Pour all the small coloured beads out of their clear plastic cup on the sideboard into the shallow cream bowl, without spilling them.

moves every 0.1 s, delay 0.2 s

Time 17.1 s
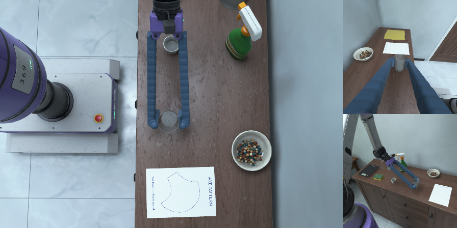C583 R499730272502562422400503500054e473558345

R493516501493500502500
R495513500497500501500
R497508500
hold
R499500500
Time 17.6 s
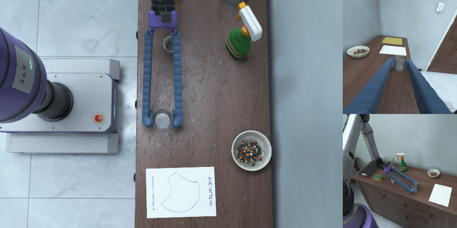C583 R494738272500545411400500500054e482583361

hold
hold
R499499500500500500540
hold
hold
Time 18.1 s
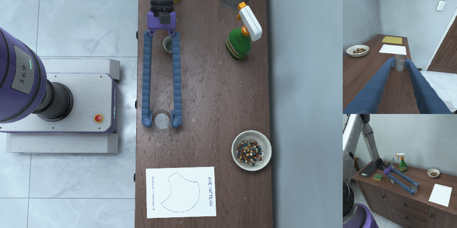C583 R494739272500546411400500500054e482583361

hold
hold
R499498501
R499496504
R500492510
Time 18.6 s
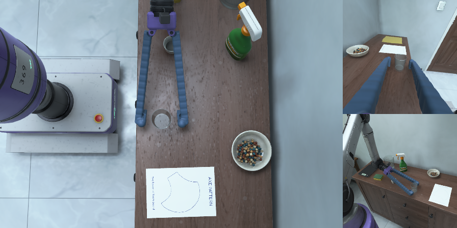C583 R494740272500546411400500500095e482583361

R500486518500500500503
R499480526
R499474530500500500513
R499469530
R499466529500501500509
